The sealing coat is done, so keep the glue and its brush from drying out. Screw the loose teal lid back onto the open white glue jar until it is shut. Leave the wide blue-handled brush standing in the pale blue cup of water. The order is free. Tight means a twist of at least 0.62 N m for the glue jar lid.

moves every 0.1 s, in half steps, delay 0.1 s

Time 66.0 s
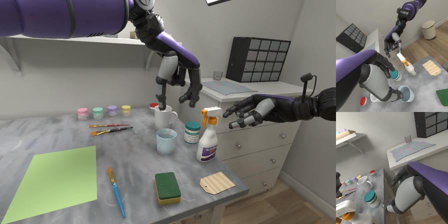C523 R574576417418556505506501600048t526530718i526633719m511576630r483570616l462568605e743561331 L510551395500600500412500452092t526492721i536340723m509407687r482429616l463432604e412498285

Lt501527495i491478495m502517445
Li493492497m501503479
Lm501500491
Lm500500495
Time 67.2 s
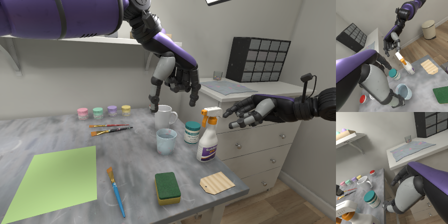C523 R574576417417556504506501600048t526530718i526633719m511576630r483570616l462568605e743561331 L507552390500600500413500451088t527496718i527339720m510424630r482429616l463432604e407499280

L465508450500496500500t500488500i500512500
L463510446t500490500i500511500e469510459
L461512442497498501500t500490500i500511500e472512461
L460514444496498500500t499491500i499511500e475518461
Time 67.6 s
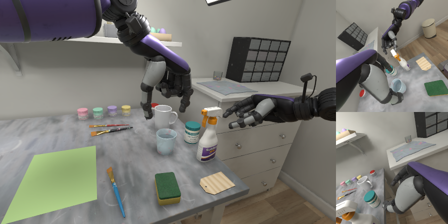C523 R574576417417556504506501600048t526530718i526633719m511576630r483570616l462568605e743561331 L499555379500600502414501449066t527481718i527354720m510424630r482429616l463432604e398500268

L461518445496498500500t500491500i500511500e478518463
L460520447496498500500t500491500i500512498e478516460
L463522446496498500500t500491499i500512490
L462526448496498500500t500491493i501511486
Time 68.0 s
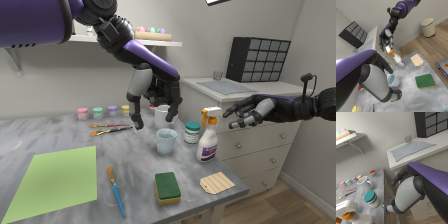C523 R574576417417556504506501600048t526530718i526633719m511576630r483570616l462568605e743561331 L490559367500600502415501447046t527470718i527371716m510424630r482429616l463432604e390502254

L462528448496496502500t500491488i502511482
L464528449t500493487i502511488
L466530448496498500500t500499496i502510494
L465530450496498500500t500499499i501509499
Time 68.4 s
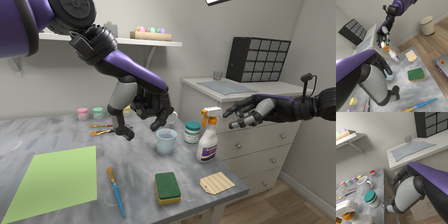C523 R574576417417556504506501600048t526530718i526633719m511576630r483570616l462568605e743561331 L482566356500600502417501444029t527460705i529385698m510424629r482429616l463432604e384505241

L462534451497498501500t502492494i501506499
L465536450497496501500t502487490i500505500e489510460
L469536452t502489492e492510464
L468538457497498501500t501494497e494512468
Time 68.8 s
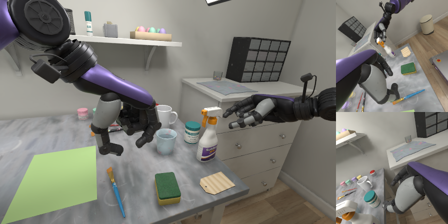C523 R574576417417556504506501600048t526530718i526633719m511576630r483570616l462568605e743561331 L475574345500600501418501442015t529449697i530391699m511425629r482429616l463432604e380507227

L474540462497498501500t501496499
L478542467497496501500m500499501
L486542477497496501500t500497499
L491542485t500498500i501501499
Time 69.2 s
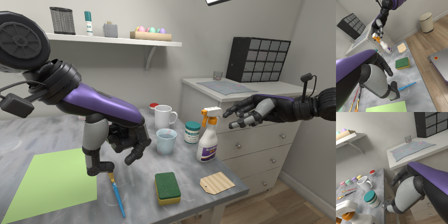C523 R574576417417556504506501600048t526530718i526633719m511576630r483570616l462568605e743561331 L470583339500600501420500440011t529445696i530391699m511424630r482429616l463432604e379509217

L495542492497498501500
L498540496500498500500
L499536497500498500500
L502530497
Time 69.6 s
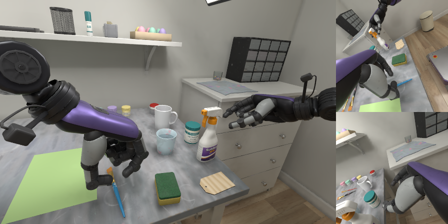C523 R574576417418556504506501600048t526530718i526633719m511576630r483570616l462568605e743561331 L469592338500600500421500439010t529444696i531392698m511424630r482429616l463432604e379512216

L502524497i499500500
L501518498
L501512498e504506517
L501508498
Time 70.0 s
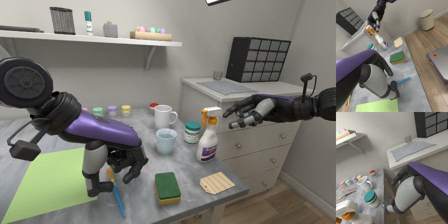C523 R574576417418556505506501600048t526530718i526633719m511576630r483570616l462568605e743561331 L469597338500600499421500439010t530443696i530391698m511424630r482429616l463432604e380513216

Li500501500
hold
hold
L501498498
L501504498m499500500
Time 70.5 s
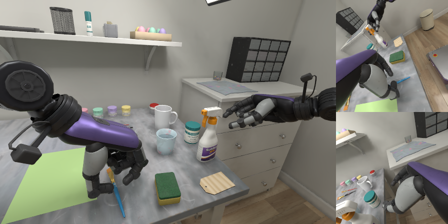C523 R574576417418556505506501600048t526530718i526633719m511576630r483570616l462568605e743561331 L469597338500600500421500439010t530443696i530392698m511424630r482429616l463432604e380513216

L499508497
L499510497
L500510500502498501500i501500500
L501510498
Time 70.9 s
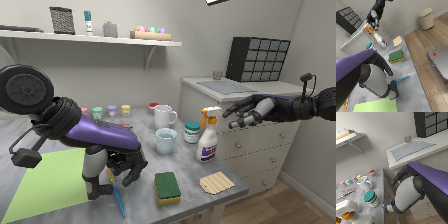C523 R574576417418556505506501600048t526530718i526633719m511576630r483570616l462568605e743561331 L469600338500600500421500438009t530443696i531392698m510424630r482429616l463432604e380514216

L502510497
L501510498
L501510498
L501510498
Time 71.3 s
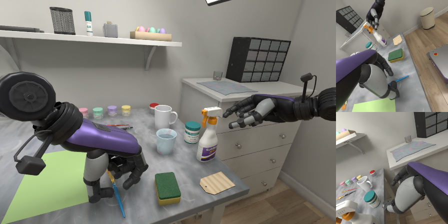C523 R574576417418556505506501600048t526530718i526633719m511576630r483570616l462568605e743561331 L469602338500600500421500438009t530443696i532392698m510424630r482429616l463432604e380515216

L501508498
L501508498
L501510498
L501510498
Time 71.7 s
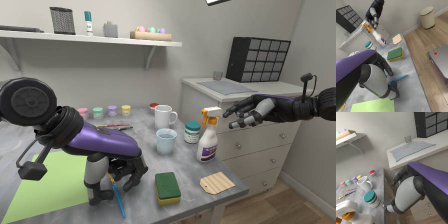C523 R574576417418556505506501600048t526530718i526633719m511576630r483570616l462568605e743561331 L469605338499600500421500438009t530443696i532392698m510424630r482429616l463432604e380516216

L499510497
L499510497
L502510497i499500500
L502508497
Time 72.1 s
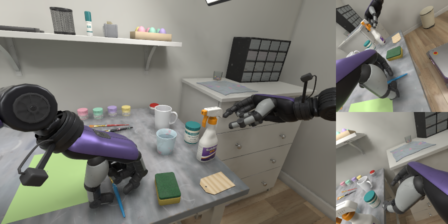C523 R574576417418556505506501600048t526530718i526633719m511576630r483570616l462568605e743561331 L469607338500600500421500438009t530443696i531392698m510424630r482429616l463432604e380517216

L501508498
L500508500
L499508497
L499498497
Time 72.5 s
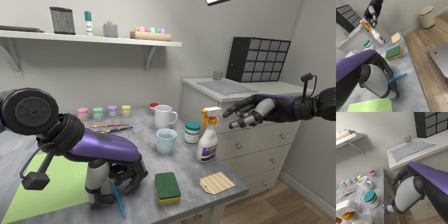C523 R574576417418556505506501600048t526530718i526633719m511576630r483570616l462568605e743561331 L469608338500600501421500438009t530443696i531393697m510424630r482429616l463432604e381518216

hold
Li499499501
Li499500501
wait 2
Lt500495500i501505500m499500500
hold
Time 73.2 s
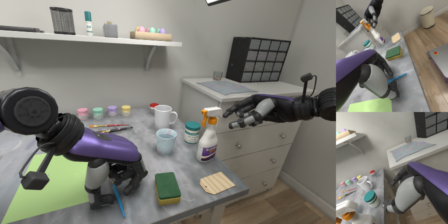C523 R574576417418556505506501600048t526530718i526633719m511576630r483570616l462568605e743561331 L469608338500600500421500438009t530443696i531392698m510424630r482429616l463432604e380517216

Li502505500
Lt500498500i502505500
Lt500498500i501505500
Li500505500
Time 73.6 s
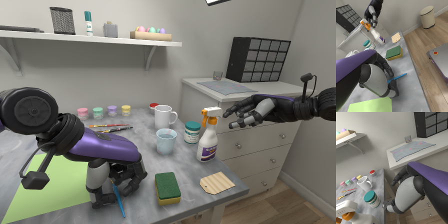C523 R574576417418556505506501600048t526530718i526633719m511576630r483570616l462568605e743561331 L469608338500600500421500438000t530438696i533399698m509424630r482429616l463432604e380517216

Lt500497500i500504500
Lt499496500i500504500
Li500504500
Lt500496500i501504501
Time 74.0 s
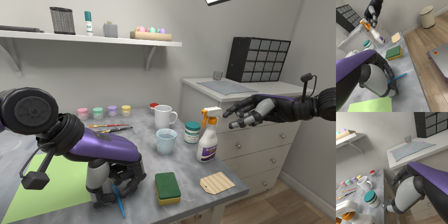C523 R574576417418556505506501600048t526530718i526633719m511576630r483570616l462568605e743561331 L469608338500600500421500438000t529434696i533403698m509424630r482429616l463432604e380517216

Lt500500499i499500500
Lt500498499i499501499m501500498r500500498l500499499
Lt500497498i499502498m501501494r500500495l501499496
Lt501496499i500503499r500500495l501499495
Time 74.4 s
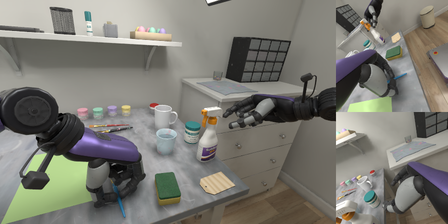C523 R574576417418556505506501600048t526530718i526633719m511576630r483570616l462568605e743561331 L469608338500600500421500438000t529434696i533405698m510424628r482429615l463432603e380517216

Lm501500494r500500495l501499496
L501500498m501500494r500499495l501499496
Li499503499m501500494r500499495l501499496
L501498498m500500495r500499495l500499496
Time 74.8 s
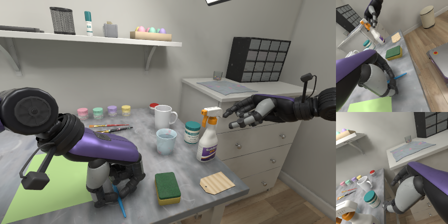C523 R574576417418556505506501600048t526530718i526633719m511576630r483570616l462568605e743561331 L469608338500600500421500438000t529433696i533405698m511425620r483429608l463430597e380517216

Lm500499496r500499495l500499497
L499494497m500498497l500499497
L501484498t500496499m500498498r499498497l500499498
L501472498
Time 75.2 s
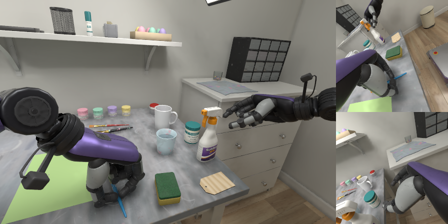C523 R574576417418556504506501600048t526530718i526633719m511576630r483570616l462568605e743561331 L469607338499600500422500438000t529433696i532405698m511423615r483428603l462429593e380517216

L502460501498500499500
L504450505498498496500i501504498
L507440511495496492500m500500499r500499499l501500499
L510436518491492487500
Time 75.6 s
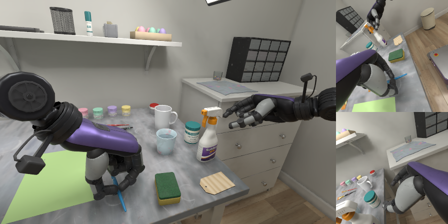C523 R574576417418556505506501600048t526530718i526633719m511576630r483570616l462568605e743561331 L469598339502600500422501437000t529432696i532406698m511422614r482427602l462428592e380514216

L514436530487490483500t500496498m500499498r500498498l501499499
L519438538482486479500e512498564
L520442543480484476500
L522442544481484474500
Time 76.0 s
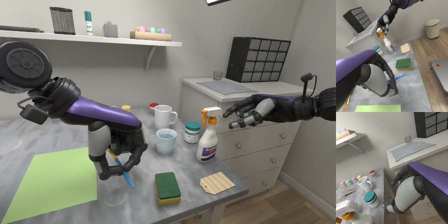C523 R574576417418556505506501600048t526530718i526633719m511576630r483570616l462568605e743561330 L473585345516598490428505430000t529432696i532406698m511421612r482425600l462427591e381513225

L522446544483482475500
L524448545483482475500
L525450546483482475500
R501498498 L525452546484482476500
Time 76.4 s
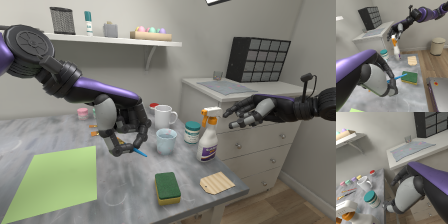C523 R574576417418556505506501600048t526530718i526633719m511576630r483570616l462568605e743561331 L480572355537590479439507421000t529432696i532406698m511421612r482425600l462427591e384515235

L526456545484482476500e520510550
L526456545485482474500
L525458546485482474500
L528462546484482476500
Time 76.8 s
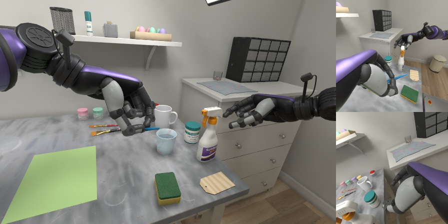C523 R574575417418556505506501600048t526530718i526633719m511576630r483570616l462568605e743561331 L486562365557578473450506413000t529432696i532406698m511421612r482425600l462427591e387516243

L530466547484480476500
L531468548484480476500
L532470551484480476500
L534472552485482474500
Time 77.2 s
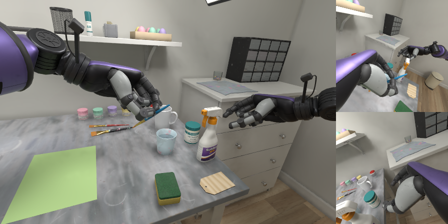C523 R574575417418556505506501600048t526530718i526633719m511576630r483570616l462568605e743561331 L494553376574561471463501407000t529432696i532406698m511421612r482425600l462427591e392520250

L536476551484482473500e531526545
L536482551483480475500
L533486549483478475500
L531492545484478476500
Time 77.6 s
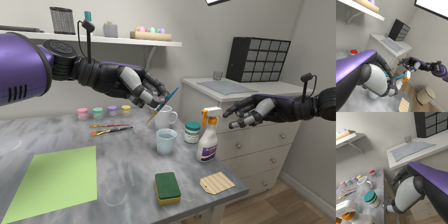C523 R574576417418556505506501600048t526530718i526633719m511576630r483570616l462568605e743561331 L502547388587542474474494404000t529432696i532406698m511421612r482425600l462427591e397524257

L525506535484480476500
L520516524484480476500
L513524513487482480500
L505522503492486483500
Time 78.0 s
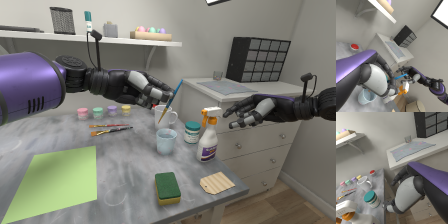C523 R574576417418556505506501600048t526530718i526633719m511576630r483570616l462568605e743561331 L508547396596522481484485402000t529432696i532406698m511421612r482425600l462427591e400532258

L502516497493490489500
L500512496496494495500
L500504496
L502502497500498500500
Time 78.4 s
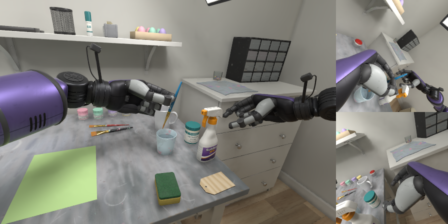C523 R574575417418556504506501600048t526530718i526633719m511576630r483570616l462568605e743561331 L508550397598515486488482402000t529432696i532406698m511421612r482425600l462427591e400536255

hold
L501498498
L499500497
L499506497501500498500e518512521
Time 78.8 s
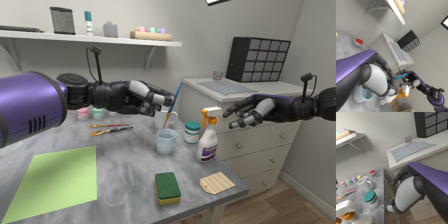C523 R574575417418556505506501600048t526530718i526633719m511576630r483570616l462568605e743561331 L508551397598514486489482402000t529432696i532406698m511421612r482425600l462427591e400536255

L499518497503500495500e524526518
L498534499505502492500
L496548500504502490500
L492562502504500490500
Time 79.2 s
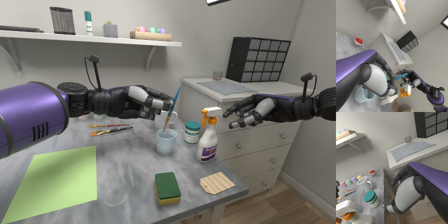C523 R574576417418556505506501600048t526530718i526633719m511576630r483570616l462568605e743560330 L507557397598511485487485402000t529432696i532406698m511421612r482425600l462427591e403543255

L490564501503500492500e551570513
L487562499e550564515
L488552500e540544515
L491538499e532526517
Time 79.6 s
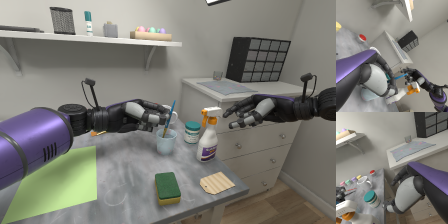C523 R574576417418556505506501600048t526530718i526633719m511576630r483570616l462568605e743561331 L504571398599507485486487402000t529432696i532406698m511421612r482425600l462427591e410554254

L497526498e525514520
L497514498
L496508500
hold
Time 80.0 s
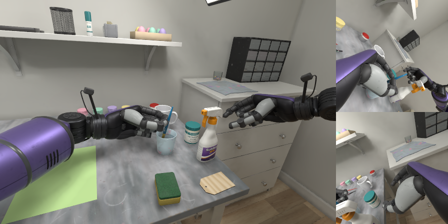C523 R574575417418556505506501600048t526530718i526633719m511576630r483570616l462568605e743561331 L503575398599507485486487402000t529432696i532406698m511421612r482425600l462427591e412556254

hold
hold
hold
Lt499498499i500503499m500500499
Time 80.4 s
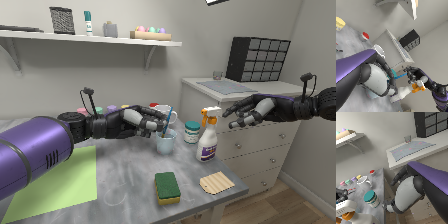C523 R574575417418556505506501600048t526530718i526633719m511576630r483570616l462568605e743561331 L503575398599507485486487402000t529432696i532406698m511421612r482425600l462427591e411556254

Lt500499500i500501500m500500499l500500499
Lt500501500i500499500m500500501l500500501
Lt500503500i500497500m500500501l500500501
Lt500504500i499496500l501500500
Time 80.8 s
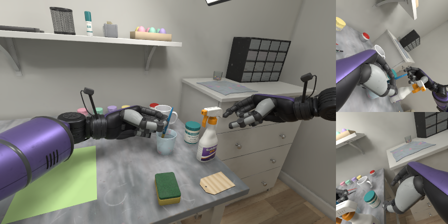C523 R574575417418556505506501600048t526530718i526633719m511576630r483570616l462568605e743561331 L503575398599507485487487402000t528433696i532405698m511421612r482425600l461427591e411556254

Lt501508500i499491500m500500503r500501503l501502504
Lt501511500i499488500l501503506
Li499490500m500504508r500505507l500500506
L494492499m499500511r500502506l501502507
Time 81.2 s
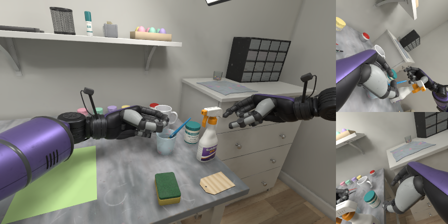C523 R574575417418556505506501600048t526530718i526633719m511576630r483570616l462568605e743561331 L503575398599507485487487402010t529444696i531392698m511423617r483427604l462429596e411556254

L487486499m499500511l501502507
L473476502m500500508r500500504
L462468504m500500504r500500504
L449456506m500500503r500500504l501500502
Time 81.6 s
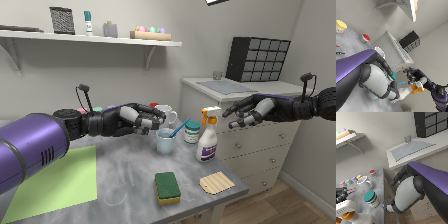C523 R574575417418556505506501600048t526530718i526633719m511576630r483570616l462568605e743561331 L498571399599507486487487402013t529446696i530390698m511424628r483429611l462431603e410554254

L442448506r500500504e496470528
L434440508e495464530
L429436508r500501502e498464534
L434440508e504466535
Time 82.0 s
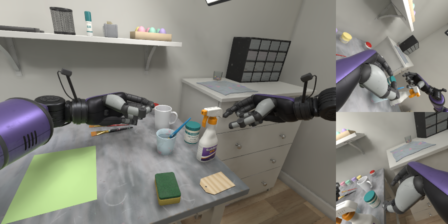C523 R574575417417556505506501600048t526530718i526633719m511576630r483570616l462568605e743561331 L483559401599507486487486402013t529446696i530390698m511424630r483429615l463431604e405546255

L445448506e506470536
L462462504e511480535
L477476502e517490534
L490486501501500498500e519498531
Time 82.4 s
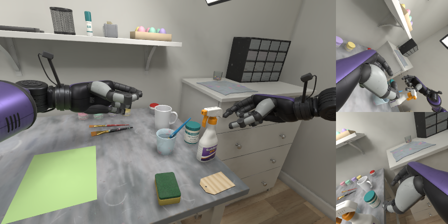C523 R574576417418556505506501600048t526530718i526633719m511576630r483570616l462568605e743561331 L474550402599508486487486402013t529446696i530390698m511424630r483430616l463431604e403541256

hold
L502500497
hold
hold
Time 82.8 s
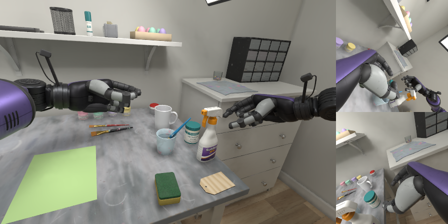C523 R574575417418556504506501600048t526530718i526633719m511576630r483570616l462568605e743561331 L474550402599507486487487402013t529446696i530390698m511424630r483430616l463431604e403540256

hold
hold
hold
hold
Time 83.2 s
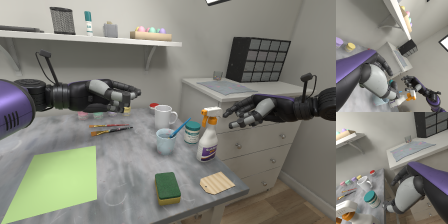C523 R574575417418556504506501600048t526530718i526633719m511576630r483570616l462568605e743561331 L474550402599507486487487402013t529446696i530390698m511424630r483430616l463431604e403541256

hold
hold
hold
hold
